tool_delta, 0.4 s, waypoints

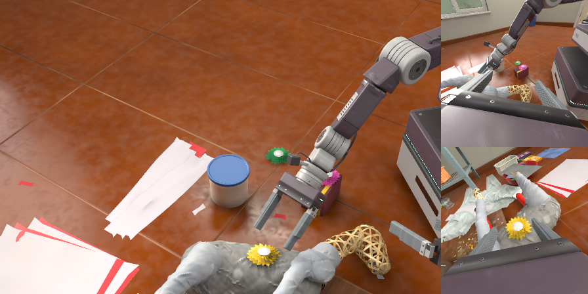R 85 1089 834, -57 55 -61, -66 14 74, 88. L 375 945 734, -40 38 83, 90 31 29, 110. Camera 1287, -3 69 72, 100 4 0

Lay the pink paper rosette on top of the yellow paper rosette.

R432538384505490488500 L500500500500500500500
